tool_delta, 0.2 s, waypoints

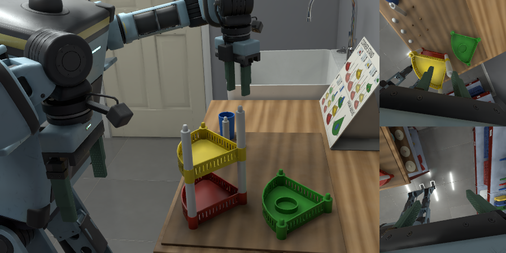R -185 349 569, 0 100 0, -18 0 -98, 110. L 92 358 1010, 0 100 0, 57 0 -82, 44. Base. Camera 676, -3 41 91, 100 7 0

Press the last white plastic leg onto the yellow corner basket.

R500499500 L525459505500500500500
